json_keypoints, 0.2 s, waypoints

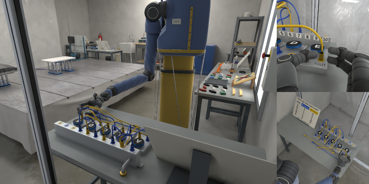R 631 -648 62, 96 -26 -11, -25 -97 5, 24, tips 0 -24 158, 15 23 160, -15 23 160. Base. Camera 1641 -108 605, -93 -15 -34, -16 99 0
{"arm": {"points": [515.4, -617.2, 75.3, 636.1, -626.8, 60.6, 624.9, -669.7, 63.0], "thumb": [0.0, -24.1, 158.3], "index": [15.2, 22.8, 159.8], "middle": [-15.2, 22.9, 160.1]}, "base": [0.0, 0.0, 0.000]}

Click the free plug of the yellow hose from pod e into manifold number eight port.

{"arm": {"points": [492.4, -603.6, 97.3, 611.8, -614.6, 74.2, 599.8, -657.9, 76.5], "thumb": [0.0, -24.0, 158.3], "index": [15.2, 23.5, 160.5], "middle": [-15.2, 23.2, 160.3]}}
